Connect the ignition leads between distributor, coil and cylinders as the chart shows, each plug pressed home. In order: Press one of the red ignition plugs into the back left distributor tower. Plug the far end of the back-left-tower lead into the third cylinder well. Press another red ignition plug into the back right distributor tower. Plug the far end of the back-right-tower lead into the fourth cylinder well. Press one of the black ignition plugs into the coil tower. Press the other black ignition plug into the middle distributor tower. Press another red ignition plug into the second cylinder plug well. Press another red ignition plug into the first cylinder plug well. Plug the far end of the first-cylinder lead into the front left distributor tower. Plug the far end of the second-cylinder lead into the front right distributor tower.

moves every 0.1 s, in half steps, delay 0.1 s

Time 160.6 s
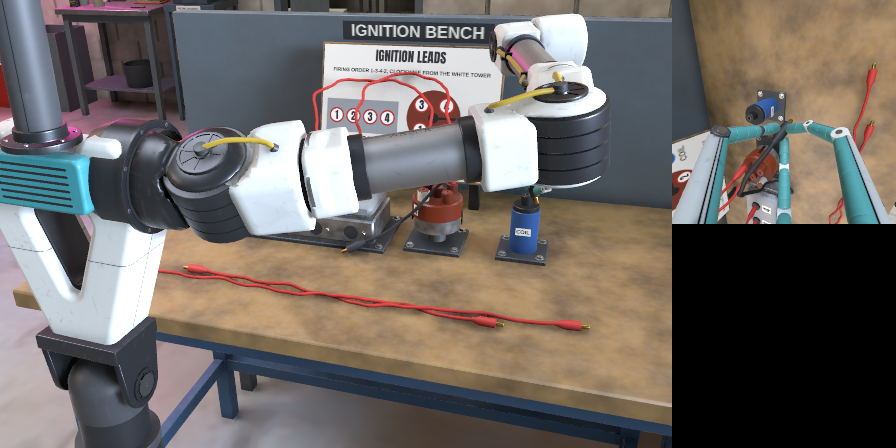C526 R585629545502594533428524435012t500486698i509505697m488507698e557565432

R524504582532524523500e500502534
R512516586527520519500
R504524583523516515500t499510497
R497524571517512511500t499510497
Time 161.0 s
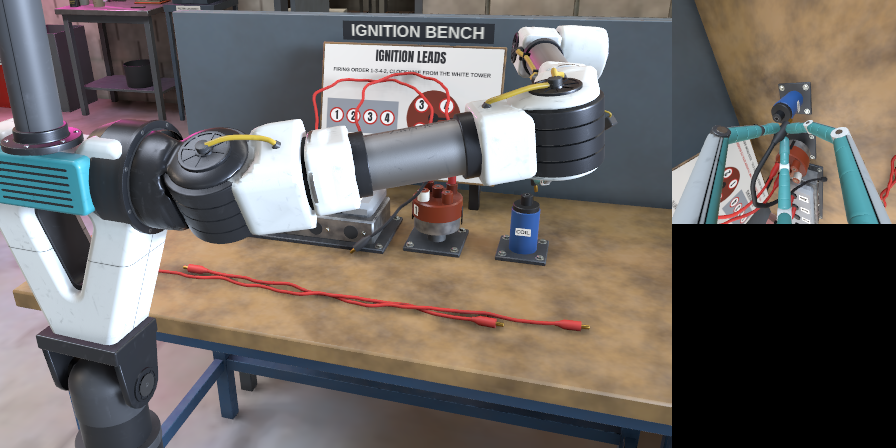C526 R588630559495588548417523449012t500486698i509505697m488508698e557565437

R494520552512510508500t499510497
R496512532t499510497i499499500
R494504515t499510497
Rt499510497
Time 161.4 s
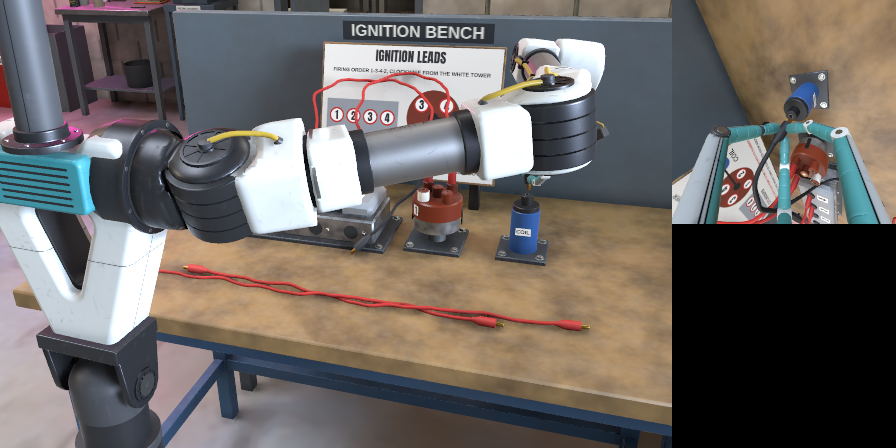C526 R588633567494584553414523454012t500486698i509504698m489508698e557566443

R494496500502500499500t499510497
R496496498
hold
hold
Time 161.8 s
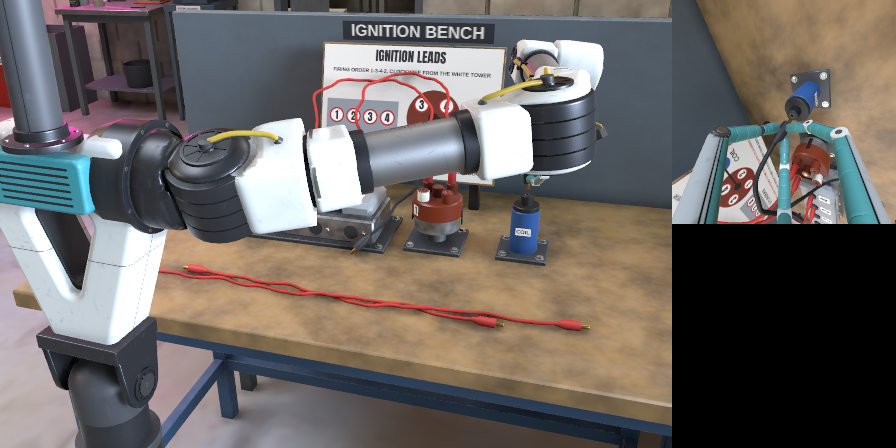C526 R588633568494584554414523455012t500486698i509504698m489508698e557567443

hold
hold
hold
hold
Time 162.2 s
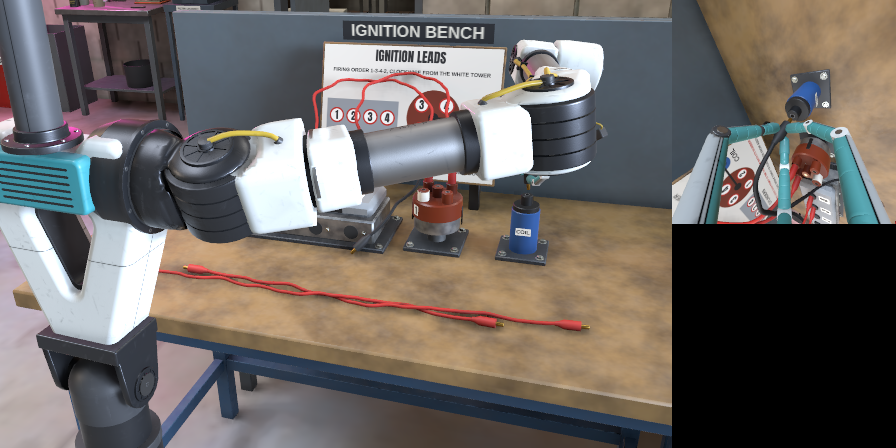C526 R588633568494584554414523455012t500486698i509504698m489508698e557567443

hold
hold
hold
hold
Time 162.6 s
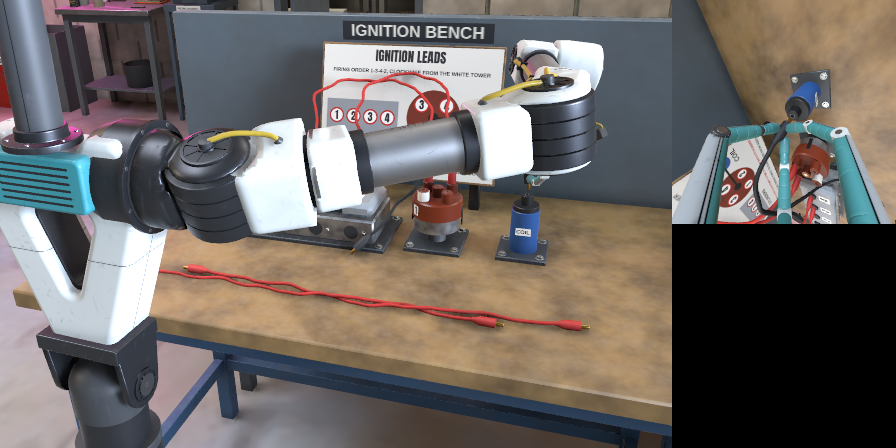C526 R588633568494584554414523455012t500486698i509504698m489508698e557567443

hold
hold
hold
hold
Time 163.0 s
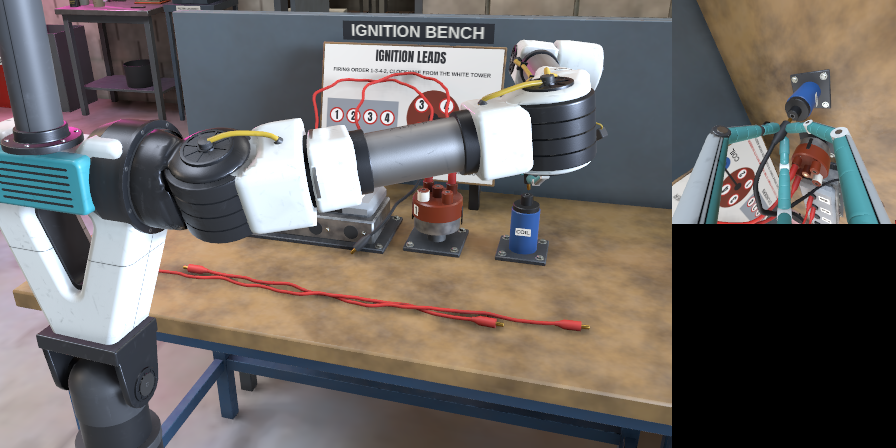C526 R588633568494584554414523455012t500486698i509504698m489508698e557567443

hold
hold
Ri498500499m509487495
hold
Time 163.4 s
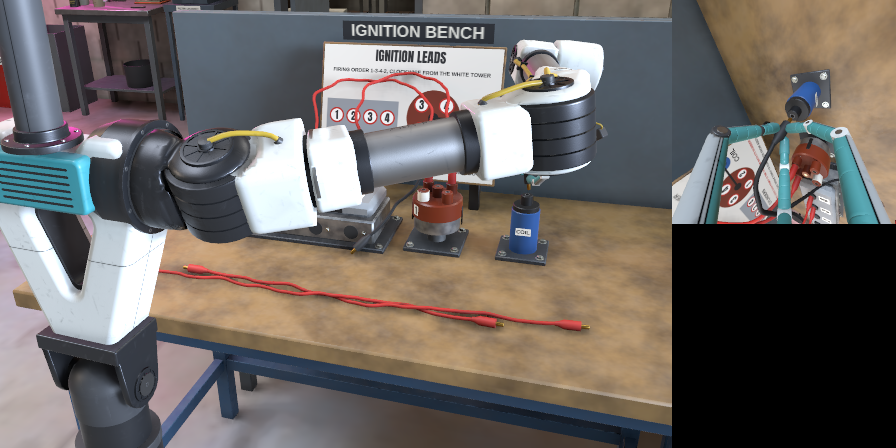C526 R588633568494584554414523455012t500486698i509504698m489508698e557567443

hold
hold
hold
hold
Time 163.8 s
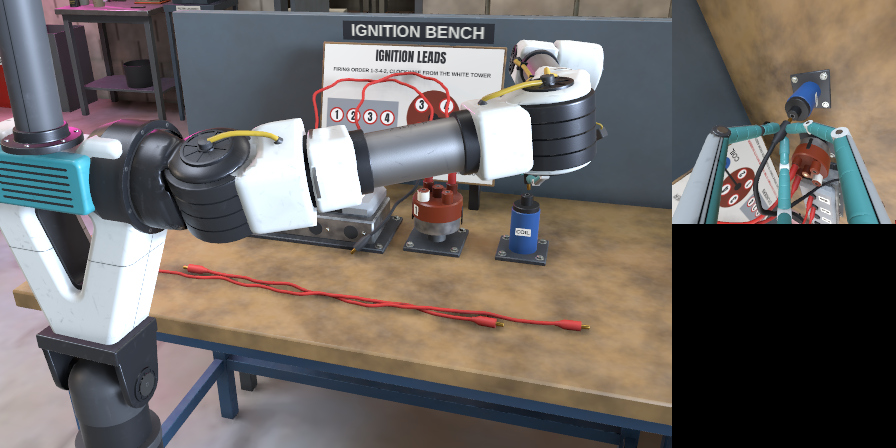C526 R588633568494584554414523455012t500486698i509505697m489508698e557567443

hold
hold
hold
hold
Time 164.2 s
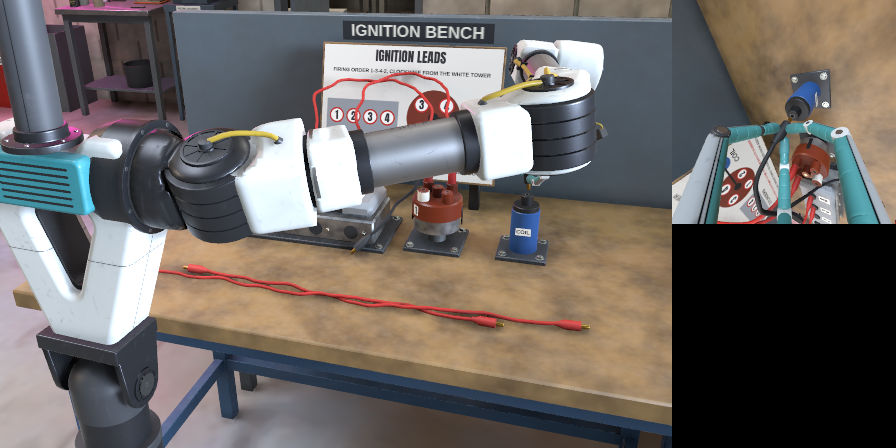C526 R588633568494584554414523455012t500486698i509505697m489508698e557567443

R497500497505504503500
R497504497509508508500
R498508494515510511500
R498510494516512513500
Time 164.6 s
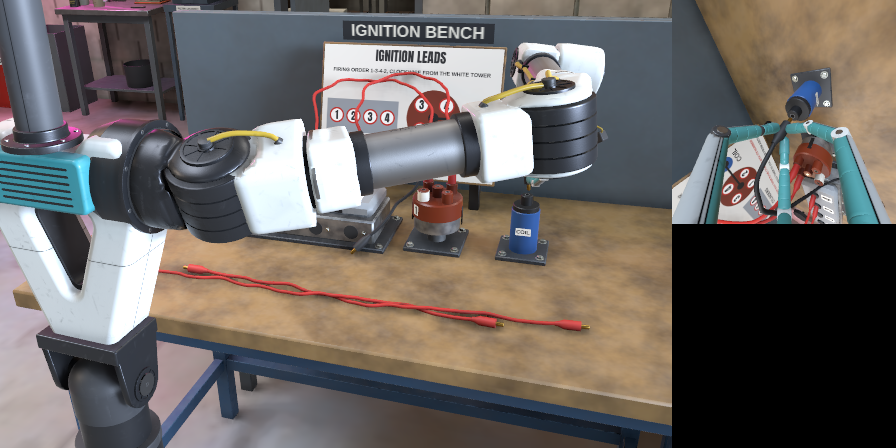C526 R588633568494582556412522457012t500486698i509505697m489508698e557567442

R498510494515512511500
R496506495513510510500
hold
hold
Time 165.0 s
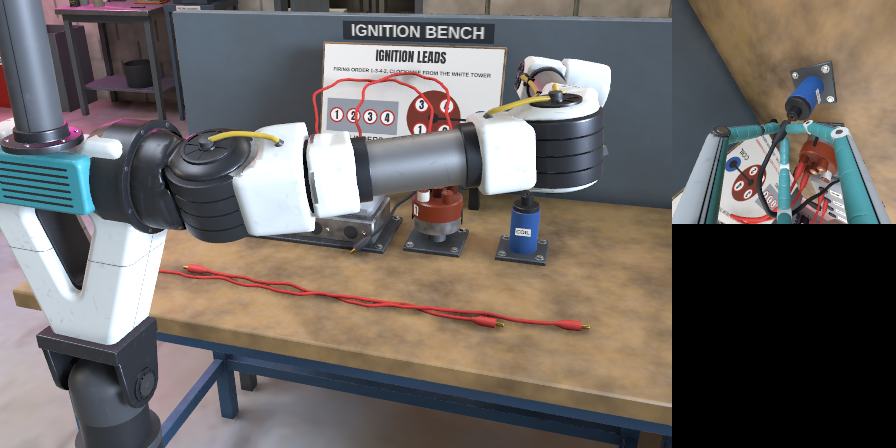C526 R588635568493577563409520464012t500486698i509505697m489508698e557570438

R496498498
hold
hold
hold
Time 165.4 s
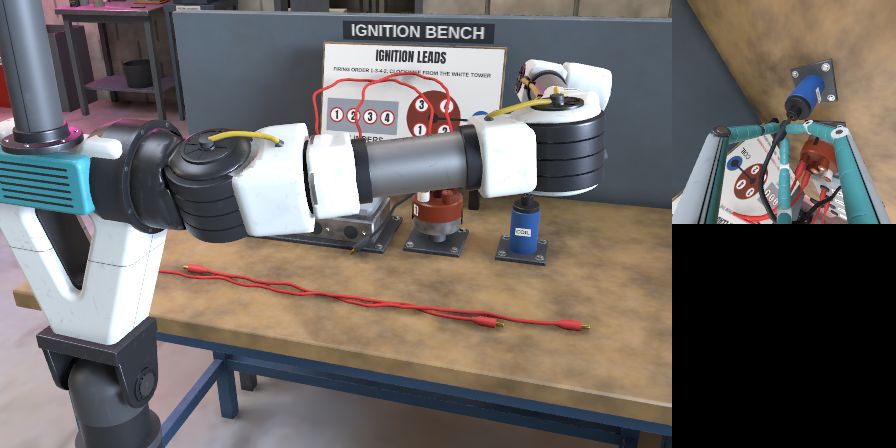C526 R588635568492576564408520465012t500486698i509505697m489508698e557570436

hold
hold
hold
hold
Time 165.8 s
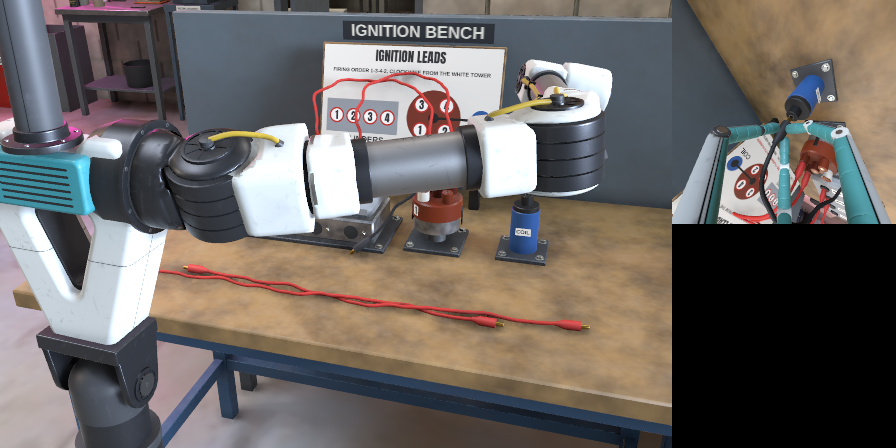C526 R588635568492576564408520465012t500486698i509505697m489508698e557570436

hold
hold
Rt499510496i500499500
hold
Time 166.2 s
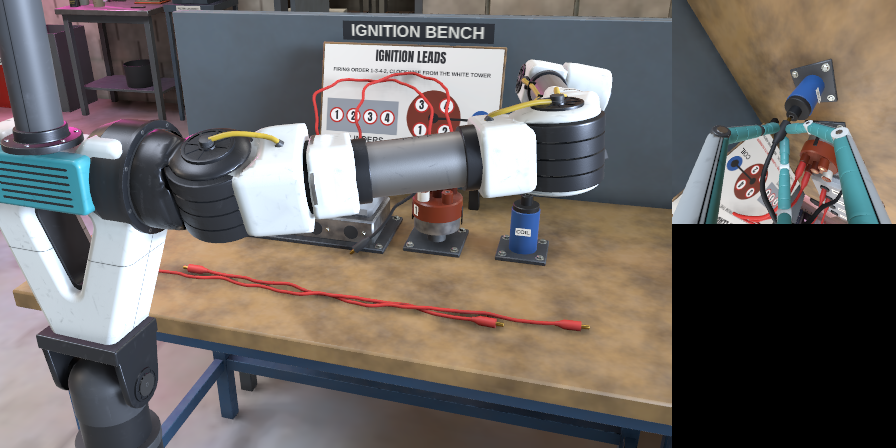C526 R588635568492576564408520465012t500486698i509505697m489508698e557570436

hold
hold
hold
hold
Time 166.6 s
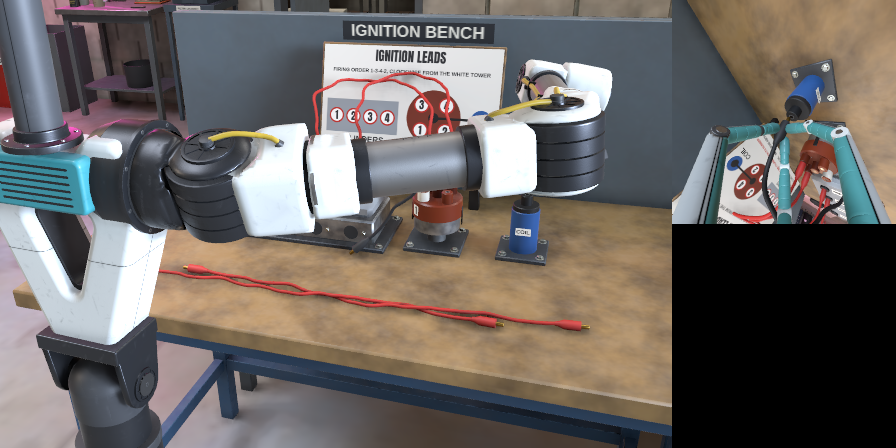C526 R588635568492576564408520465012t500486697i509504697m489508698e557570436

hold
hold
R496494501493504501500
R494494505484508503500
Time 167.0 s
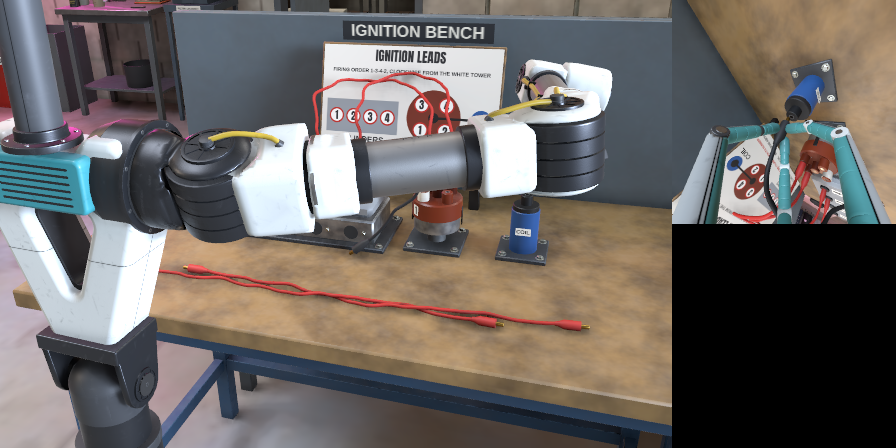C526 R588635568492576564408520465012t500486697i509504697m489508698e557570436

R494496505483508501500
R494500505t499506499i499500500m505490497
R497504500t499508498i496499498m507489496
R497504497t500507498i495498498m507491496
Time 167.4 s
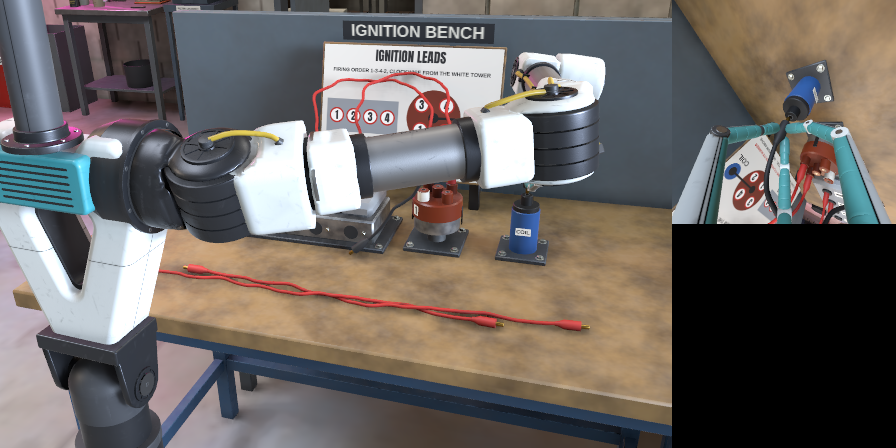C526 R588636569494581558407516467012t500486698i509504697m488508698e557569440

R497508497t500505499i501501500m504492498
R496510498t499507498i501500500m506491497e498498504
R496510498t499508498i498498500m508489496
Rt500510497i492496497m511489495
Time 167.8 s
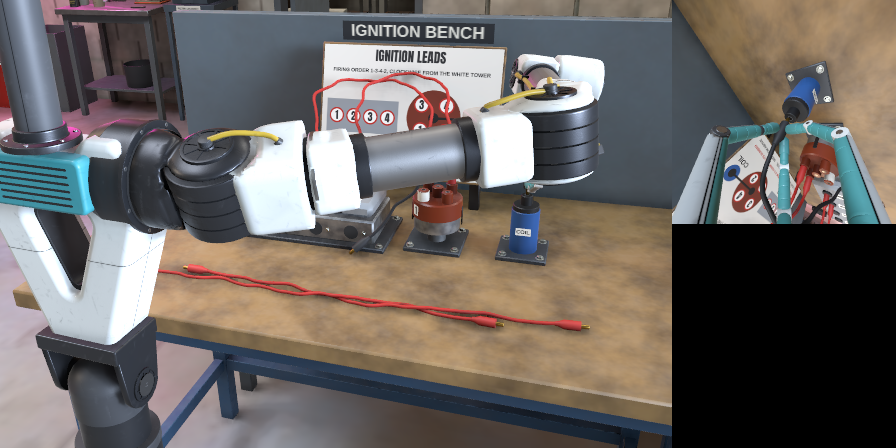C526 R588637568494581558407517467012t500486698i508504697m488508698e557569441

Rt499511496i492496497m512487494
Rt499513496i491495496m514486493
Ri491494496m515485493
Rt499513496
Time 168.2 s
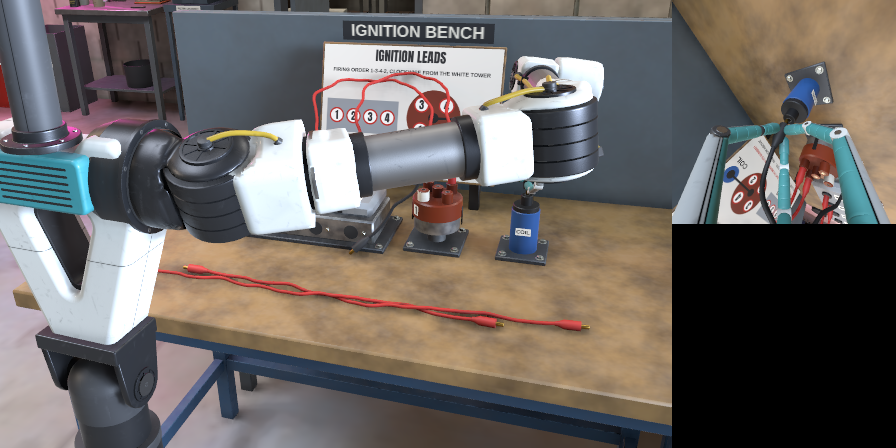C526 R588637568494581558407517467010t500487698i506503696m488508698e557568441

Rt499513496
hold
hold
R496498498
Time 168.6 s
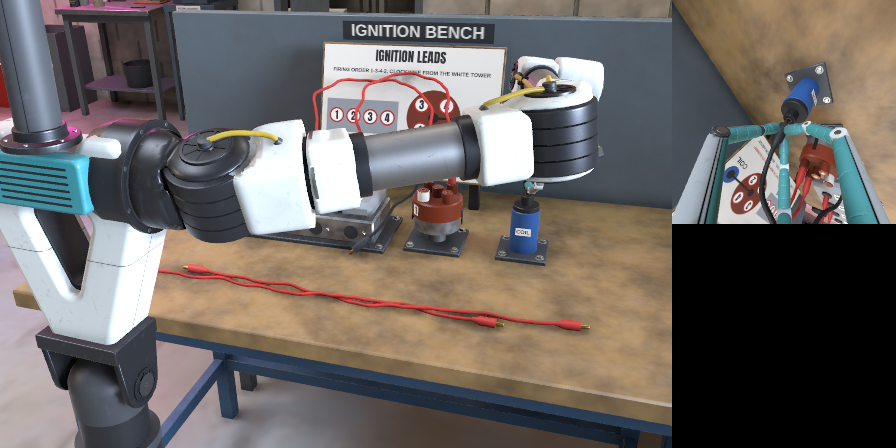C526 R588637568494581558407517467010t500486698i506503696m488507698e557568441

R496494498
R496492498
R497490500
R497490500t499509497i499499499m509489495
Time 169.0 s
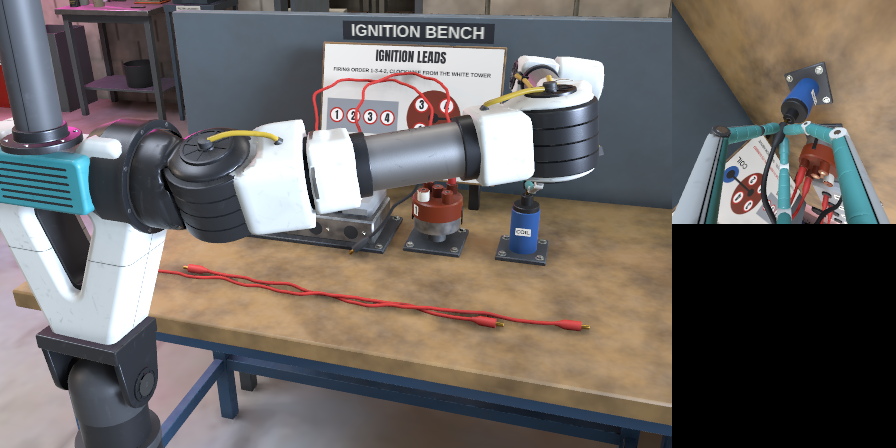C526 R588637568494581558407516467009t500486698i505502696m488507698e557568441

Rt499509497
Rt499509497i500499500
Rt499509497i499499500
hold
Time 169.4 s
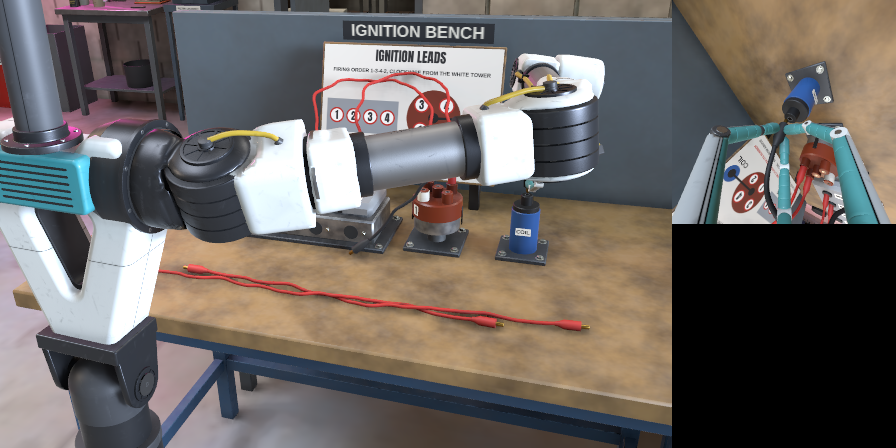C526 R588636568494581558407516467011t500486698i507503696m488508698e557568441

hold
hold
hold
R495496497
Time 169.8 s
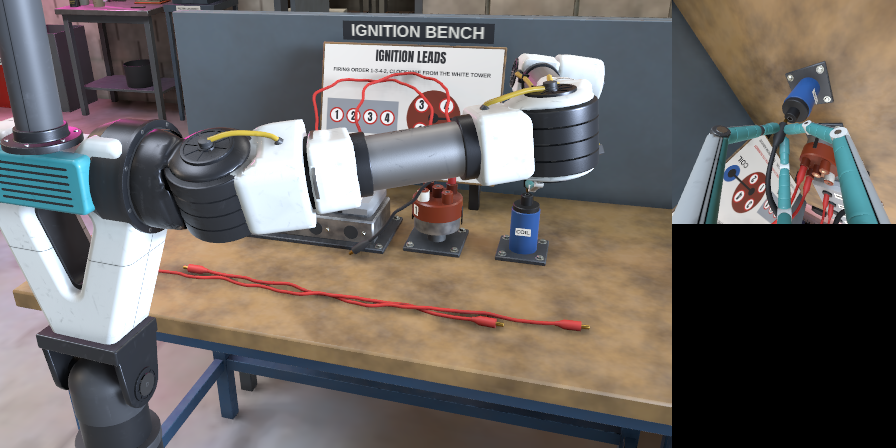C526 R588636568494581558407516467011t500486698i507503696m488508698e557568441

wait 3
R496496498
hold
hold
R496494498497506503500
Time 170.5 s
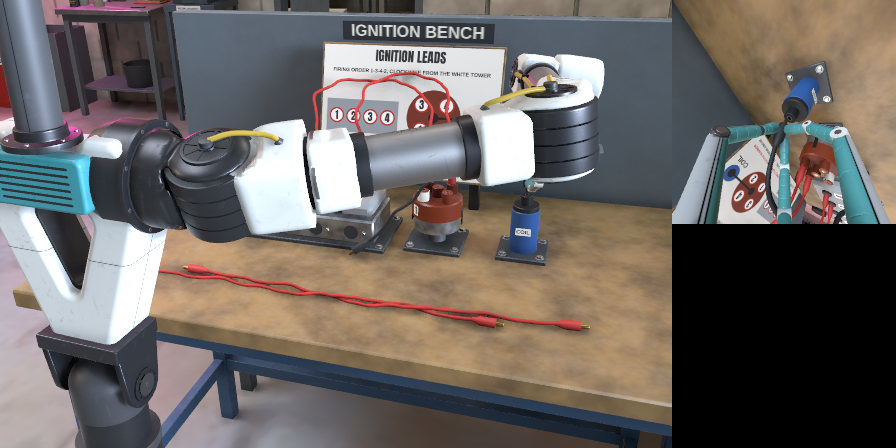C526 R588636568494581558407516467011t500486698i507503696m488508698e557568441

R496494498492512506500
R494492500488516510500
R496492501486518512500
R496492501488518510500
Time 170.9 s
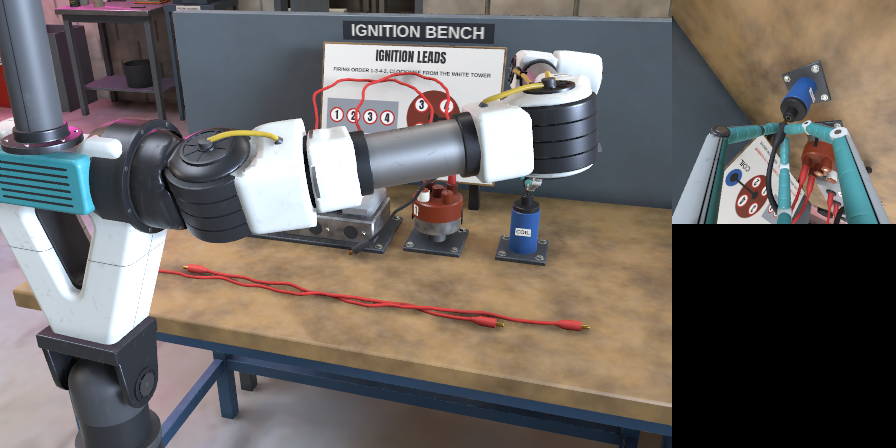C526 R588636568494583555405512472011t500486698i507503696m488508698e557567442

R494492500489516509500
R496494498
R496494498495506504500
hold
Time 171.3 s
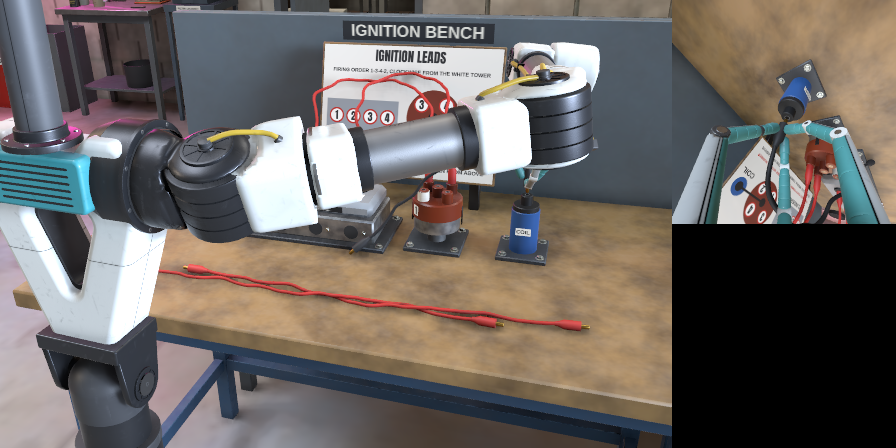C526 R588636568495586551402506480011t500486698i507503696m488508698e556566445

hold
hold
hold
hold
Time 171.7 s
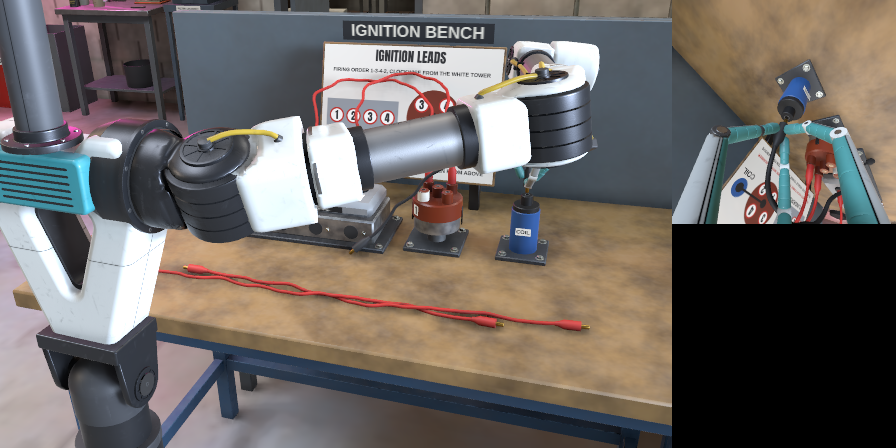C526 R588636568494586550402505480011t500486698i507503696m488508698e556565446

Rm509487495
R496498498503500500500
R497500497506500500500
R496502495508500501500
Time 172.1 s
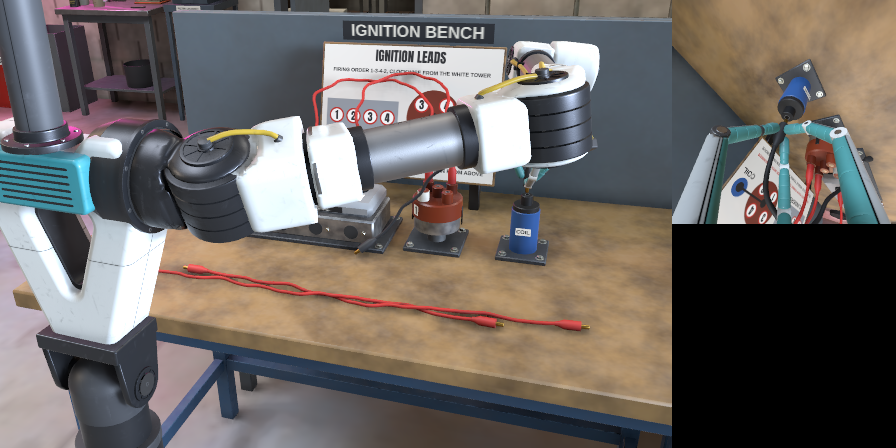C526 R588636568494586550402505480011t500486698i507503696m488508698e556566446

R496502495508500501500
R497504497
R497506497
R497508500
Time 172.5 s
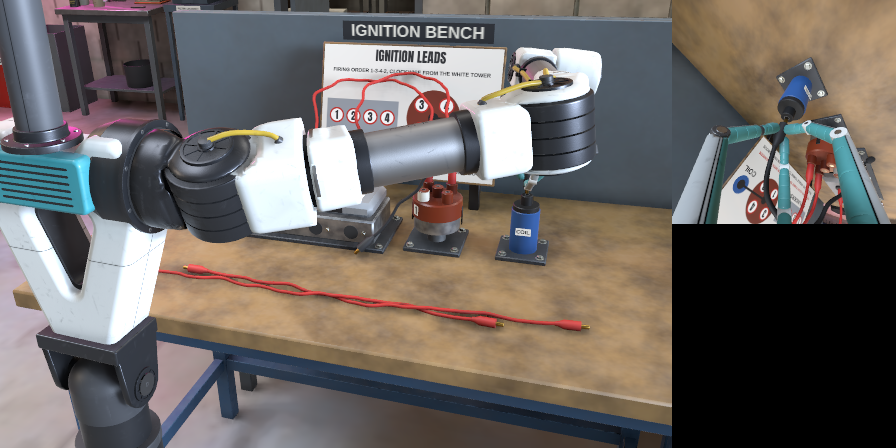C526 R588637568494584554402506480011t500486698i507503696m488508698e557567444

R496508498
R496510498
hold
Rt499510497i498499499m510487494
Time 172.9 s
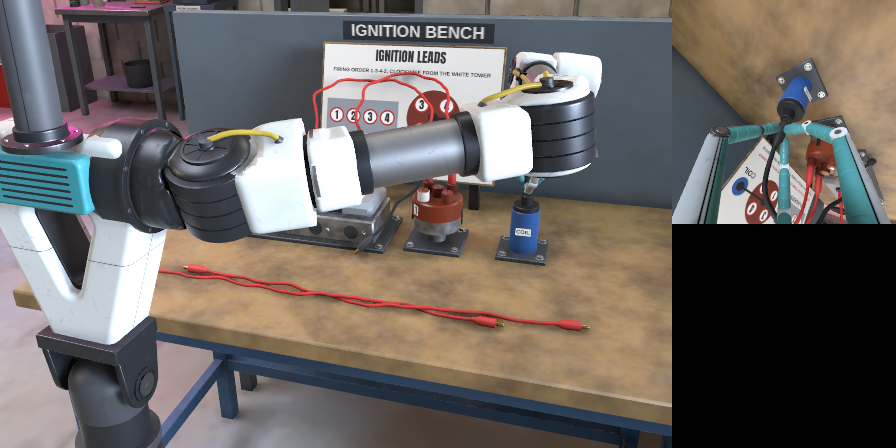C526 R588638568494584554402506481011t500486698i507503696m488508698e557568443

Rt499511497i496498499m512485493
Rt499513496i494497498m514484492
Ri493496497m515484491
Rt499514495
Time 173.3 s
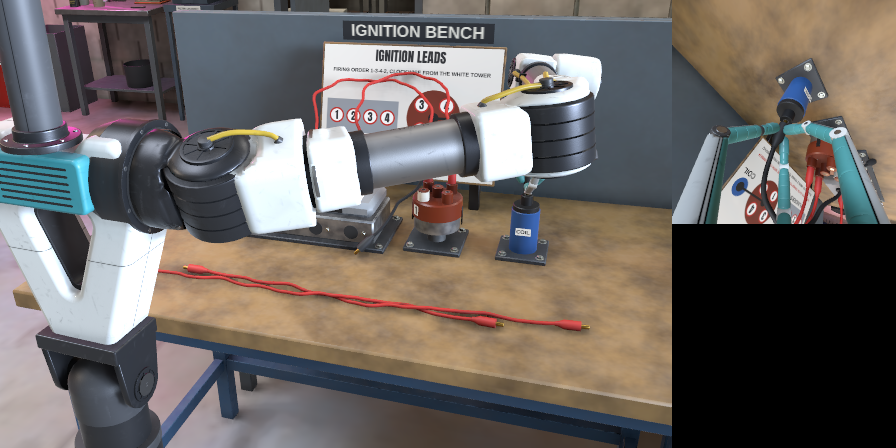C526 R588638568494584554402506481010t500486698i506502696m488507698e557568443

Rt499513496m515484492
hold
hold
hold
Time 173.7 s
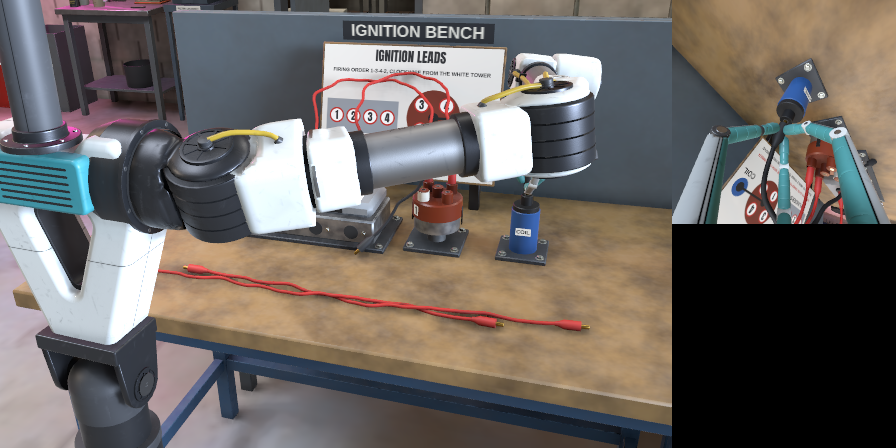C526 R588638568494584554402506481010t500486698i506502695m488507698e557568443

R496506498t499517494i490494496m518481490
R496512498t499523491i482490491m526477485
R496516498t499524491i481489491m527477484
R496520501t499524491
R496518501t499524491m527476484
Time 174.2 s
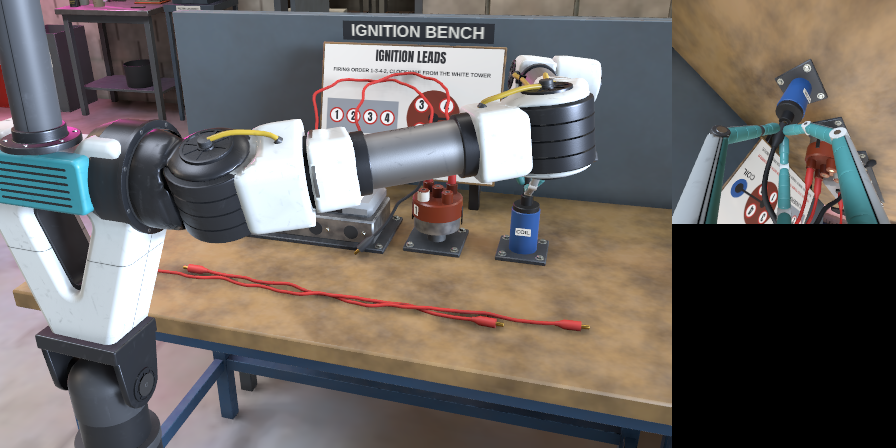C526 R588639568494584554402506481009t500487697i505502695m489507698e557568443

R496522501t499524491
R496522501t499524491i483489492
R496524501
Rt499523491
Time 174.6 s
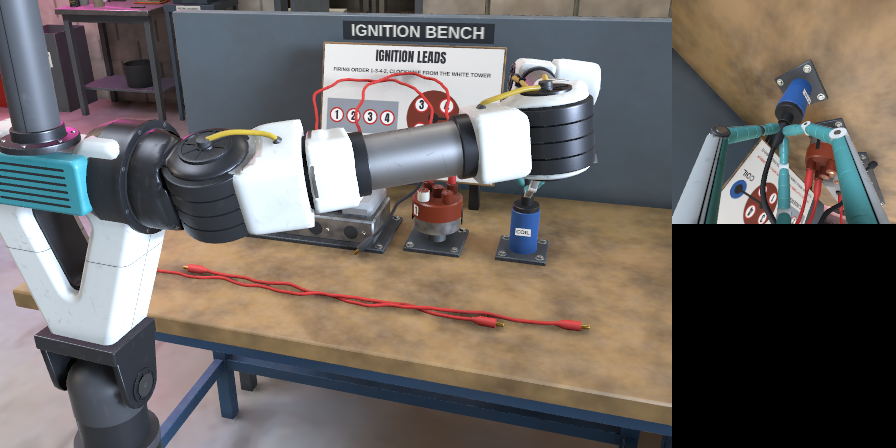C526 R588640568495584555402506481008t500487697i504502695m488507698e557569443

R497518503
R496508501i478488489m529483485e498494507
R496500501e499492508
R496494501e498492504
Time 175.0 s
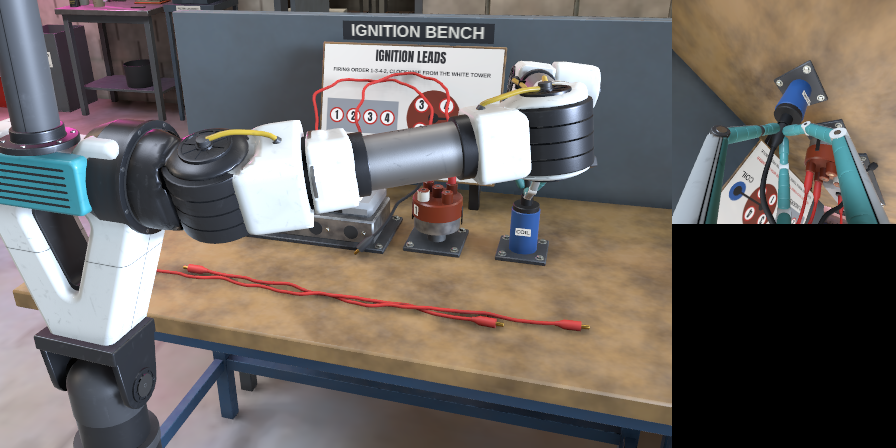C526 R588641568494584555402506481008t500487697i504502695m488507698e557569444

R492478506t500517494i484493493m516485491e501498507
Rt500511497i490496497m509489495e501500507
R492480506t500491504i511508507m490500505
Rm493498505
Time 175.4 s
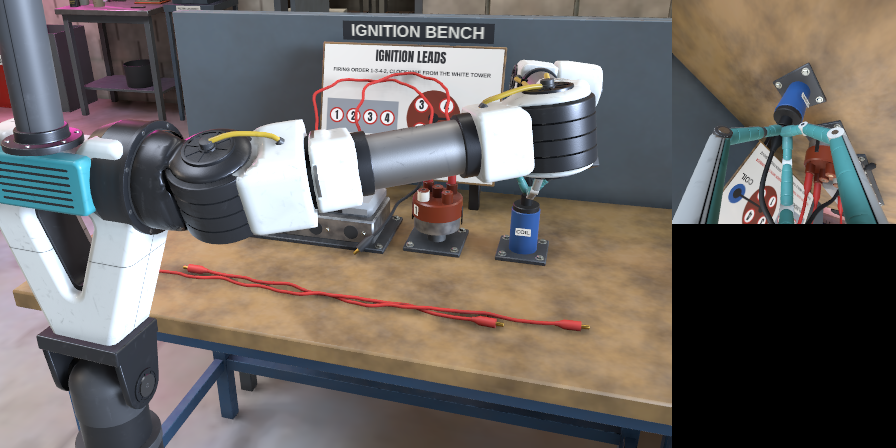C526 R589641567494584553402505481000t500491696i502498693m500506695e557568444

Rm494497504
Rm498495502
Rm499494501
Rt500498500i505504500m482503501
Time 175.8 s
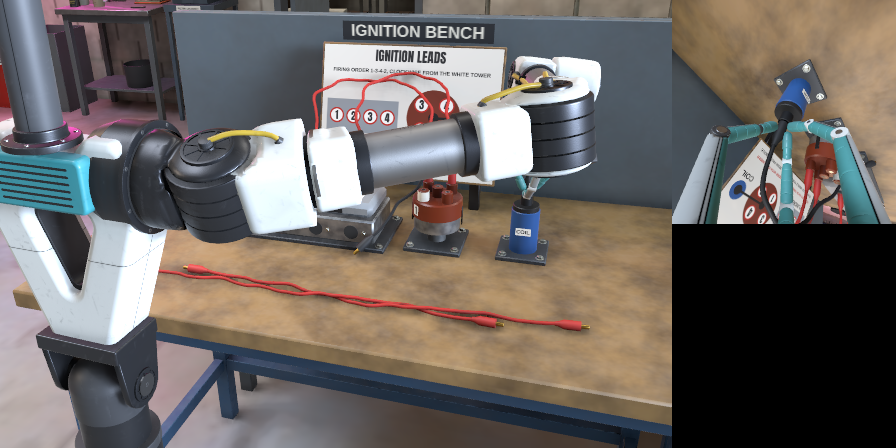C526 R588640568494584554402505480013t500482700i512506700m498507698e557568444

Rt500496500i507505500m477505501
Rt500496500m475505501
Rt500498500m491503500
Rm502500500
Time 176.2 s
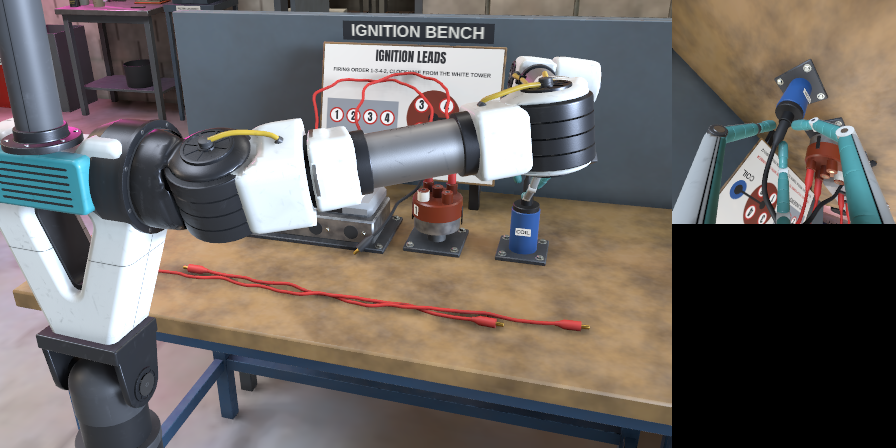C526 R588640568494584554402506480032t500479700i518510700m477511700e557568444

Rm507499500
hold
R496494495
R496490493
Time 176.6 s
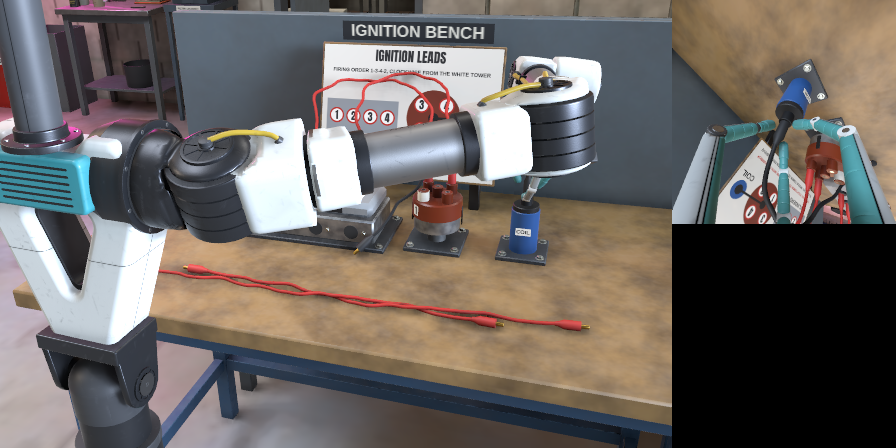C526 R588640568494584554402506480031t500478700i519511700m480511699e557568444

R497484490
R497484490
R496484493
R496488493
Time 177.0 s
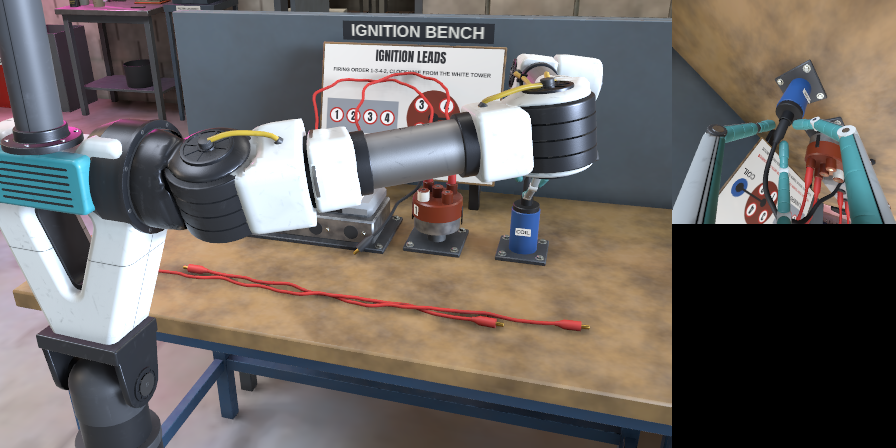C526 R588638567494584554402506481031t500478700i519511700m481511699e557567442

R496492495
hold
hold
hold
R494494502489500496500
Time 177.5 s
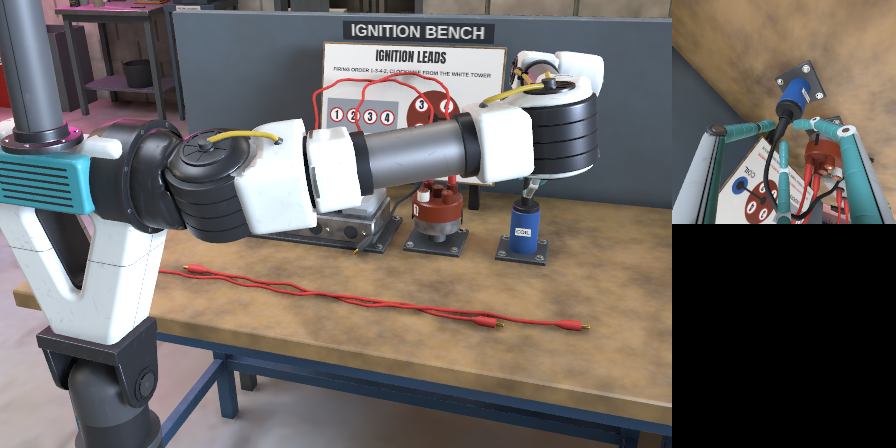C526 R588637566494584554402506480031t500478700i519511700m481511699e557567442

R494492505478500492500
R492488512468500490500
R493488514465502490500
R493490516463502490500e474466600
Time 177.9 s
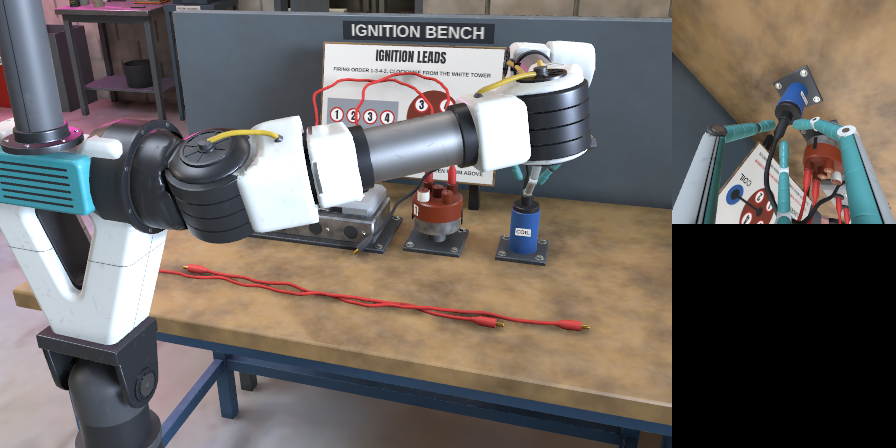C526 R588637567497590544402506480031t500478700i519511700m481511699e556565447

R494494518463500490500e467466606
R494498521461500488500e462476616
R495502522464500488500e458486611
R494502515474500491500
